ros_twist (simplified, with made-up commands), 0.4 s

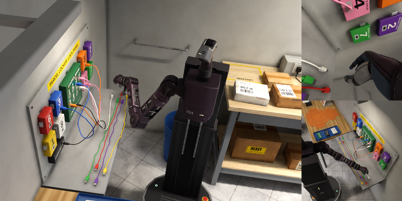R -219 -564 976, -56 -22 -80, -14 -93 35, 12, tips 12 22 104, 13 56 105, 6 36 63, -9 34 56, -18 33 51. Base. Camera 1429 54 2152, -79 -18 -59, -28 96 8

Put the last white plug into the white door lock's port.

twist: {linear: {x: 0.000, y: -0.049, z: -0.048}, angular: {x: 0.36, y: 0.38, z: 0.45}}
gripper: {position: 0.012}
thumb: {thumb_x: 0.000, thumb_y: 0.000, thumb_z: 0.000}
index: {index_x: 0.000, index_y: 0.000, index_z: 0.000}
middle: {middle_x: 0.000, middle_y: 0.000, middle_z: 0.000}
ring: {ring_x: 0.000, ring_y: 0.000, ring_z: 0.000}
little: {little_x: 0.000, little_y: 0.000, little_z: 0.000}
cmd_vel: {linear: {x: 0.000, y: 0.000}, angular: {z: 0.000}}
